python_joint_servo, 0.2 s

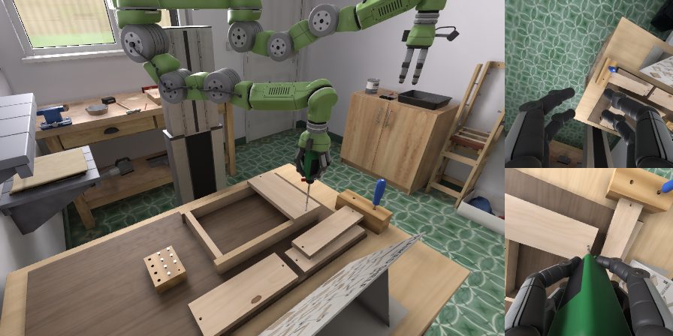R joints -34 38 45 13 39 -118 52, 567 131 243, 0 -1 -100, 93 37 0, 19, tips 19 -17 145, 18 18 146, -18 17 146, -18 -17 146. L joints 26 80 28 7 63 -152 152, 632 465 515, 0 0 -100, 42 -91 0, 42, tips 18 29 147, 18 -29 147, -18 -29 146, -18 28 146. Torso joints 833. Base. Camera 1061 -436 700, -71 48 -52, 56 83 -1
right.servo_j([-0.598, 0.666, 0.783, 0.223, 0.682, -2.053, 0.906])
right.gripper.move(0.019)
right.move_thumb(0.019, -0.017, 0.145)
right.move_index(0.018, 0.018, 0.146)
right.move_middle(-0.018, 0.017, 0.146)
right.move_ring(-0.018, -0.017, 0.146)
left.servo_j([0.452, 1.399, 0.484, 0.116, 1.106, -2.648, 2.657])
left.gripper.move(0.042)
left.move_thumb(0.018, 0.029, 0.147)
left.move_index(0.018, -0.029, 0.147)
left.move_middle(-0.018, -0.029, 0.146)
left.move_ring(-0.018, 0.028, 0.146)
torso.move(0.833)
base.move(0.000, 0.000, 0.000)

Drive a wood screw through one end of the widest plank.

right.servo_j([-0.598, 0.663, 0.758, 0.233, 0.666, -2.025, 0.891])
right.gripper.move(0.004)
right.move_thumb(0.016, 0.019, 0.122)
right.move_index(0.021, -0.035, 0.102)
right.move_middle(-0.015, -0.035, 0.103)
right.move_ring(-0.014, 0.035, 0.103)
left.servo_j([0.451, 1.397, 0.489, 0.114, 1.107, -2.649, 2.659])
left.move_ring(-0.018, 0.029, 0.146)
